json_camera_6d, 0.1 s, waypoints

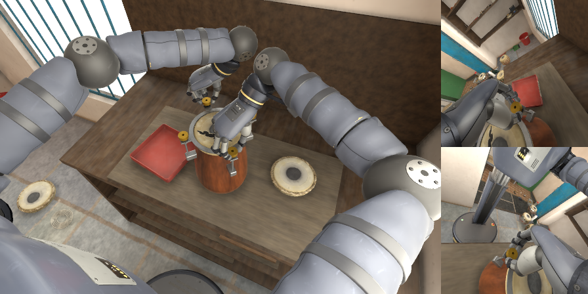R 31 9 607, 4 60 80, -84 45 -29, 19, tips 18 30 124, 23 64 125, 6 64 124, -10 43 56, -22 42 51. L -41 -144 724, 5 59 81, 98 14 -17, 19, tips 14 -30 124, 24 -62 125, 6 -65 124, -10 -43 56, -22 -42 51. Base. Camera 789, -4 -60 -80
{"right": {"position": [0.031, 0.009, 0.607], "rotation": [0.534, 0.667, -0.520, -0.845, 0.448, -0.293], "gripper": 0.019, "thumb": [0.018, 0.030, 0.124], "index": [0.023, 0.064, 0.125], "middle": [0.006, 0.064, 0.124], "ring": [-0.010, 0.043, 0.056], "little": [-0.022, 0.042, 0.051]}, "left": {"position": [-0.041, -0.144, 0.724], "rotation": [0.215, -0.795, 0.568, 0.975, 0.144, -0.167], "gripper": 0.019, "thumb": [0.014, -0.030, 0.124], "index": [0.024, -0.062, 0.125], "middle": [0.006, -0.065, 0.124], "ring": [-0.010, -0.043, 0.056], "little": [-0.022, -0.042, 0.051]}, "base": [0.000, 0.000, 0.000]}

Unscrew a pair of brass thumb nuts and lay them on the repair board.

{"right": {"position": [0.029, 0.010, 0.606], "rotation": [0.561, 0.649, -0.514, -0.826, 0.474, -0.305], "gripper": 0.005, "thumb": [0.018, 0.046, 0.119], "index": [0.023, 0.058, 0.123], "middle": [0.006, 0.058, 0.122], "ring": [-0.010, 0.043, 0.056], "little": [-0.022, 0.042, 0.051]}, "left": {"position": [-0.044, -0.143, 0.723], "rotation": [0.183, -0.794, 0.579, 0.982, 0.118, -0.148], "gripper": 0.005, "thumb": [0.016, -0.047, 0.119], "index": [0.022, -0.055, 0.122], "middle": [0.006, -0.061, 0.123], "ring": [-0.010, -0.044, 0.056], "little": [-0.021, -0.042, 0.051]}, "base": [0.001, 0.000, 0.001]}
